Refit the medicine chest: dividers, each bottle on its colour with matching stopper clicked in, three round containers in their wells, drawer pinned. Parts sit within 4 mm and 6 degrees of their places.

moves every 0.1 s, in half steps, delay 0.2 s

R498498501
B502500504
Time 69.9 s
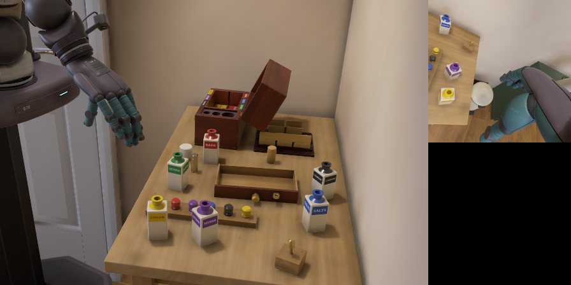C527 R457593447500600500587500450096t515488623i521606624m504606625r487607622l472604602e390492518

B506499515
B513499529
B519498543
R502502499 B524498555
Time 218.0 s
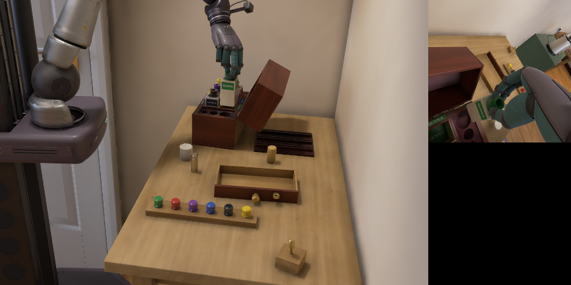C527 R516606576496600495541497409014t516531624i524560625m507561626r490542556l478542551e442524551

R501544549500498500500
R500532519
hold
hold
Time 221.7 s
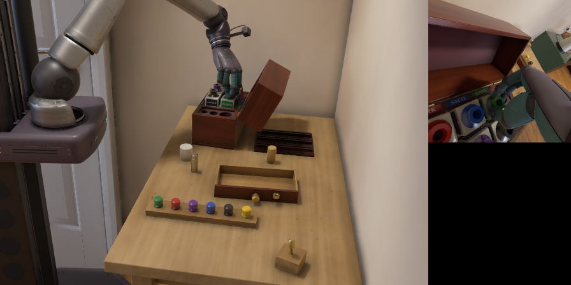C527 R516628590494600495543498410014t516531624i524560625m506561626r490543556l478542551e451533561

Rt500515495i499495498m500490495
Rt500506499i500498500m500496499
Rt500499500i500501500m500501500
Rt500497500i500503500m500503500
Rt500496500i500505500m500505500
Rt500494500i500507500m500508499r500498504l500500502
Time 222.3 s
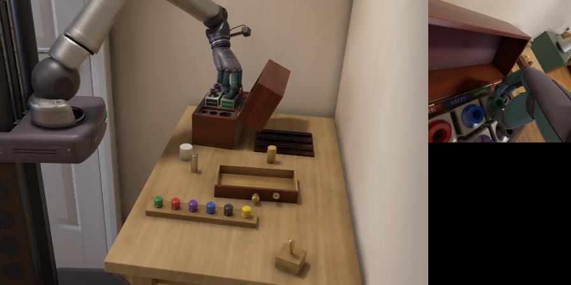C527 R516628590494600495543498410017t515530625i524561625m506562626r490543556l478542551e451533561

Rt500494500m500506499r500499504l501498505
Rt500497500m500503499r501497505l500499503
Rt500501500r500499506l501498505
Rm500499500r500499505
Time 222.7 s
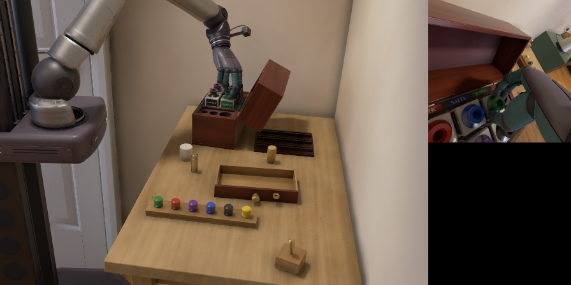C527 R516628590494600495543498410030t515524625i524568625m506569625r490541560l478541554e451533561

hold
Rl500500502
Rr500500501
hold
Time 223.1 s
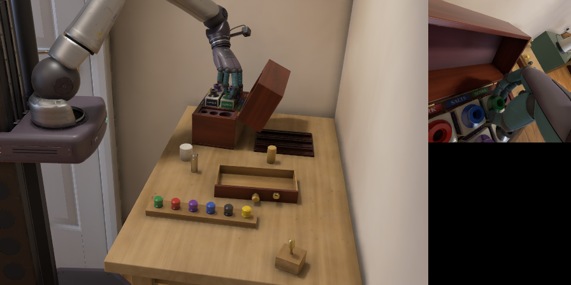C527 R516628590494600495543498410028t516525625i524568625m506569625r490540566l478539559e451533561

hold
R498476497t499491500i499509500m500509500
R495456489
R489452460501502497500
R478464424501504497500t500497500
R471486395501506497500
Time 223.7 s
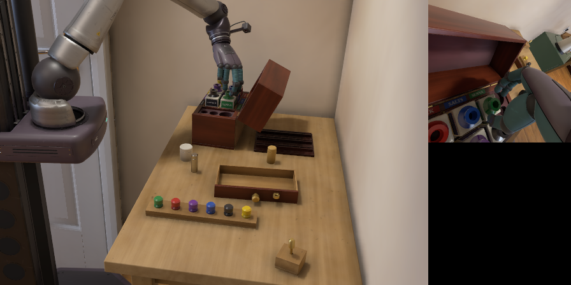C527 R516623588495600495543498410044t514517625i523577625m506577625r490540566l478539559e449530559

R467504381502506499500
R467518377502506499500
R466524375502506499500
R467528374501508497500
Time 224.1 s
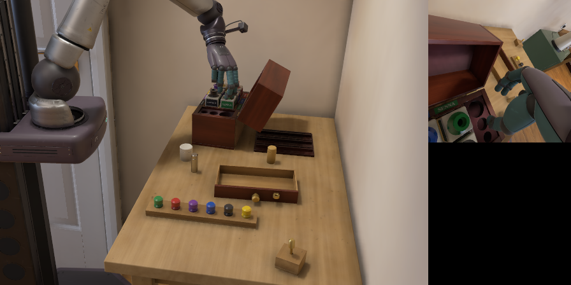C527 R511622569496600496540498408046t515516625i523577625m506578625r490540566l478539559e441523549

R467528374501508497500
R469528373502506499500
R469528373502506499500
R472526373502506499500
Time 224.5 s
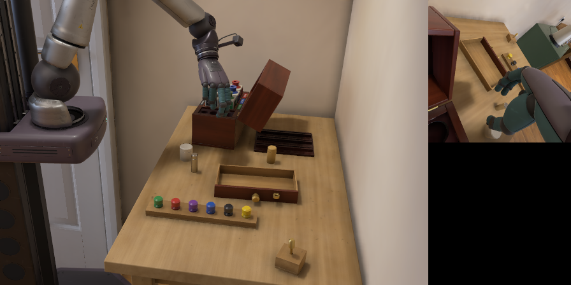C527 R506628548497600497536498407046t515516625i523577625m506578625r490540566l478539559e435519542

R472524373501506497500
R473524372501506497500
R475522371501508497500e491494468
R475522371501508497500
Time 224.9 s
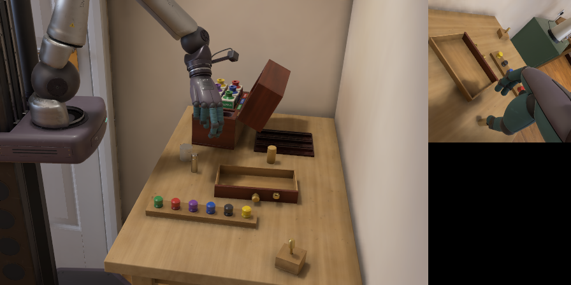C527 R501632526498600498533499405046t515516625i523577625m506578625r490540566l478539559e432517537

R478522372501506497500
R476524373502506499500
R476526373502506499500
R478534376501506497500
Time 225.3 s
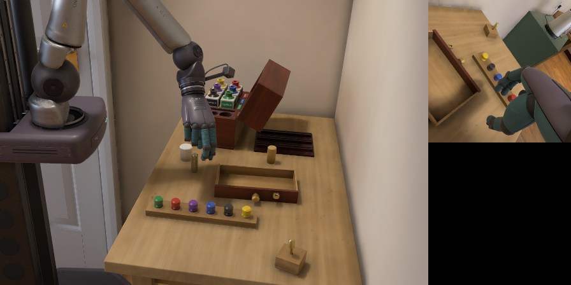C527 R497637504499600499529500404046t515516625i523577625m506578625r490540566l478539559e432516532

R480542382501506497500
R483548409
R487548439500504500500
R492534469
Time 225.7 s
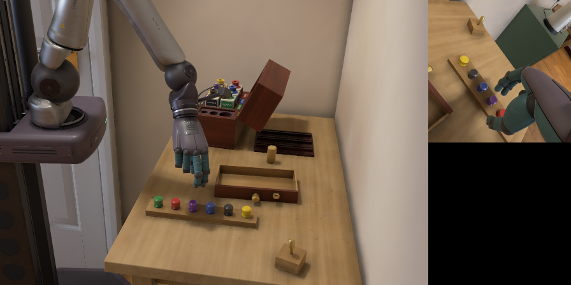C527 R494644483500600500525500403046t515516625i523577625m506578625r490540566l478539559e438519528

hold
hold
R497500499
hold
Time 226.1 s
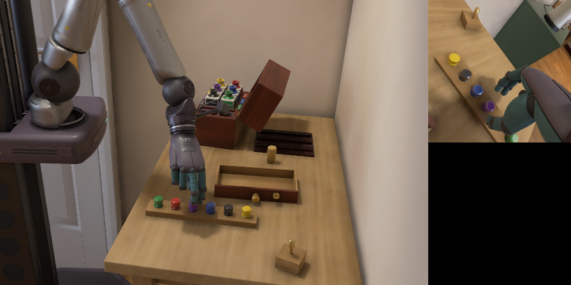C527 R493648480500600500524500403046t515516625i523577625m506578625r490540566l478539559e443521528

hold
R500514500t500507500i500495500m500495500
R498530501
R498540501i500495500m500495500
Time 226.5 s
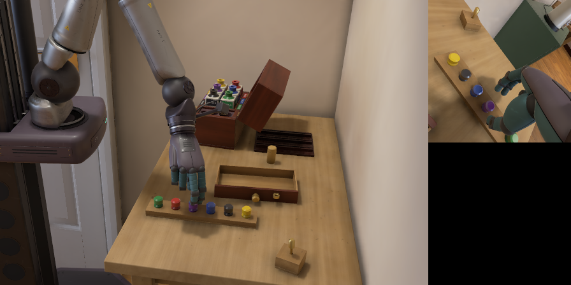C527 R493649480500600500524500403044t515517625i523576625m506577625r490540566l478539559e444521528

R497538499t500505500i500495500m500495500e539522506
R497526499t500505500i500495500m500495500
R497512499501500497500t500505500i500495500m500495500
Rt500505500i500495500m500495500
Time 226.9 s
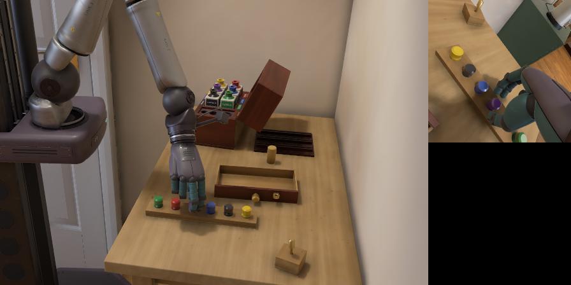C527 R493655480500600500524500403028t515526625i523568625m506569625r490540566l478539559e451525529

Rt500505500i500495500m500495500
Rt500505500i500495500m500495500
Rt500505500i500495500m500495500
Rt500501500i501500500m500495500
